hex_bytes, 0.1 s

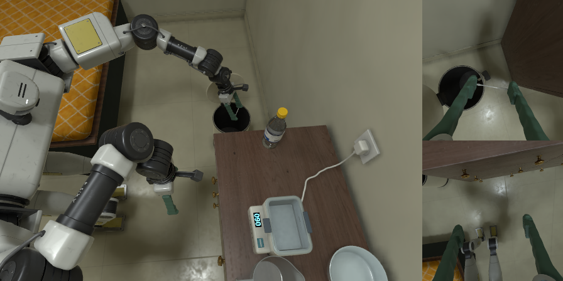R -138 759 217, 0 100 0, 8 0 -100, 124. L 109 1029 698, 36 92 -14, -36 -1 -93, 67. Camera 1671, -2 89 46, 100 2 0

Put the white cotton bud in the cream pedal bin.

80080080080080080000077C76A8DF83381C79A7F0
